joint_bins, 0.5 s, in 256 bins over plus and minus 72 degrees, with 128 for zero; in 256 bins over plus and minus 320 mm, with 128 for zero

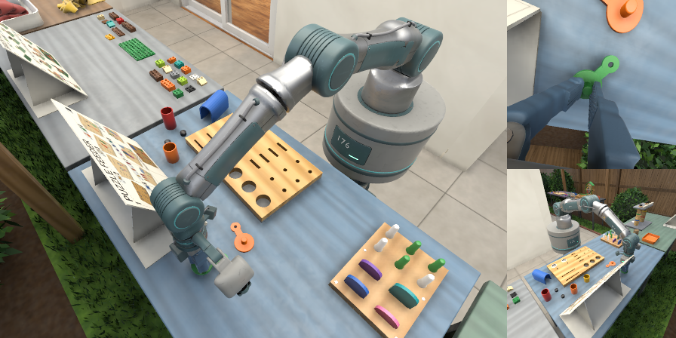R joints 0 69 50 6 61 -7, 774 23 39, 0 9 -100, -7 99 9, 15. Torso joints 162. Base. Camera 853 294 729, -41 -47 -78, -76 65 1

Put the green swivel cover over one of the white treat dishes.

128 97 185 130 98 163 27 128 128 128 128
